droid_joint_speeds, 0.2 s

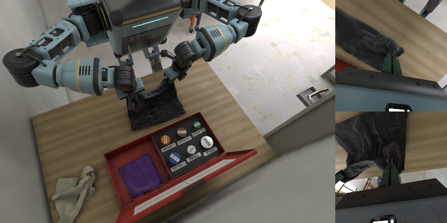R joints 134 51 -105 121 -67 80 69, 383 -188 957, -22 15 -96, -7 -99 -13, 2. L joints 126 20 -96 110 108 -77 -77, 382 5 955, -17 -14 -98, -28 96 -9, 3. Torso joints 403. Base. Camera 838 -279 1690, -38 24 -89, 44 90 5

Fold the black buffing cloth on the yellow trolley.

[-0.05, 0.14, -0.04, 0.40, -0.13, -0.12, 0.25, 0.99, -0.03, 0.02, -0.06, 0.38, -0.13, 0.15, 0.34, 1.00, 0.001, 0.000, 0.000, 0.00]
